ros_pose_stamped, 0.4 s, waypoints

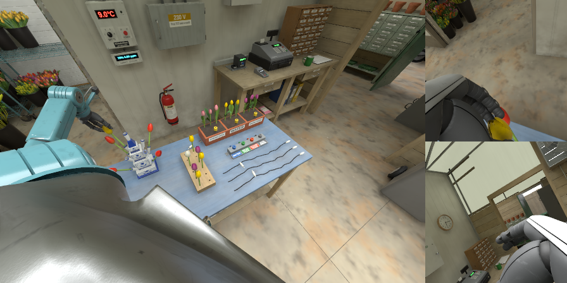R 435 -153 854, 57 79 -22, 81 -51 27, 96, tips 15 -12 123, 21 106 124, 4 106 125. L 209 753 305, 36 -22 -91, 34 -87 35, 31, tips 15 -24 124, 21 -70 125, 4 -70 125. Base. Head 34 49. Camera 83 44 776, 55 37 -75, 56 -83 0
right_pose: {position: {x: 0.4347, y: -0.1530, z: 0.8544}, orientation: {x: -0.638, y: -0.450, z: -0.591, w: 0.202}}
right_gripper: {position: 0.0960}
right_thumb: {thumb_x: 0.0150, thumb_y: -0.0120, thumb_z: 0.1231}
right_index: {index_x: 0.0212, index_y: 0.1056, index_z: 0.1243}
right_middle: {middle_x: 0.0040, middle_y: 0.1063, middle_z: 0.1253}
left_pose: {position: {x: 0.2094, y: 0.7532, z: 0.3050}, orientation: {x: 0.955, y: 0.204, z: 0.155, w: 0.149}}
left_gripper: {position: 0.0310}
left_thumb: {thumb_x: 0.0152, thumb_y: -0.0238, thumb_z: 0.1242}
left_index: {index_x: 0.0215, index_y: -0.0695, index_z: 0.1248}
left_middle: {middle_x: 0.0041, middle_y: -0.0700, middle_z: 0.1251}
base: {forward: 0.0000, left: 0.0000, turn_left: 0.000}
head: {pan: 0.599, tilt: 0.849}

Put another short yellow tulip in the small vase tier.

right_pose: {position: {x: 0.4346, y: -0.1530, z: 0.8545}, orientation: {x: -0.638, y: -0.450, z: -0.591, w: 0.202}}
left_pose: {position: {x: 0.2265, y: 0.7395, z: 0.3454}, orientation: {x: 0.961, y: 0.186, z: 0.156, w: 0.134}}
left_gripper: {position: 0.0357}
left_thumb: {thumb_x: 0.0152, thumb_y: -0.0214, thumb_z: 0.1242}
left_index: {index_x: 0.0215, index_y: -0.0718, index_z: 0.1248}
left_middle: {middle_x: 0.0041, middle_y: -0.0723, middle_z: 0.1251}
base: {forward: 0.0001, left: -0.0002, turn_left: 0.000}
